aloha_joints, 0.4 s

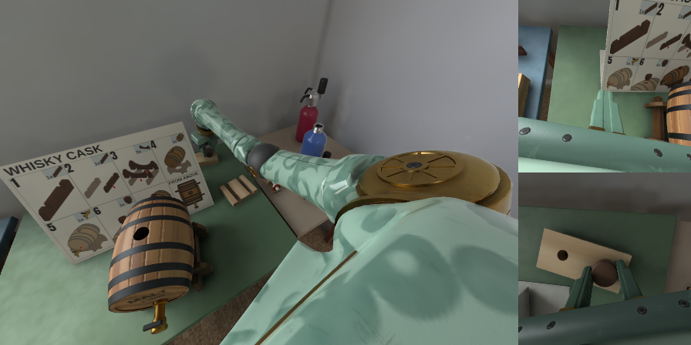R joints 66 14 -8 46 48 -103 29, 691 -346 830, 26 -1 -97, -2 -100 0, 34. L joints 87 66 -75 122 82 -64 -133, 552 226 1004, 62 -35 -70, -51 -86 -2, 0. Torso joints 275. Base. Head -48 47. Camera 146 -60 1310, 46 -51 -73, -75 -66 0
[1.516, 1.156, -1.312, 2.126, 1.434, -1.116, -2.321, 0.00, 1.147, 0.249, -0.139, 0.794, 0.839, -1.803, 0.505, 0.31, 0.275, 0.000, 0.000, 0.000, -0.844, 0.815]

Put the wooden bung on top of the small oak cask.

[1.516, 1.156, -1.312, 2.127, 1.434, -1.116, -2.320, 0.00, 1.101, 0.238, -0.019, 1.057, 0.958, -2.116, 0.666, 0.22, 0.275, 0.000, 0.000, 0.000, -0.844, 0.815]
